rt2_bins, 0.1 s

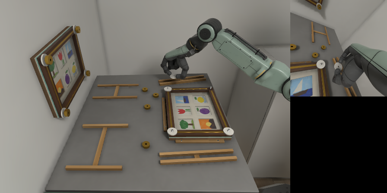R 712 156 842, 3 1 -100, 99 12 3, 13, tips 22 33 129, 23 77 130, 8 53 76, -13 51 68. Base. Camera 186 765 1306, 63 -52 -58, -66 -75 -4

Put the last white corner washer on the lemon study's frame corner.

0 111 119 128 128 128 128 255 128 128 128 128 128 128 128 128 128 128 128 128 128 128 128
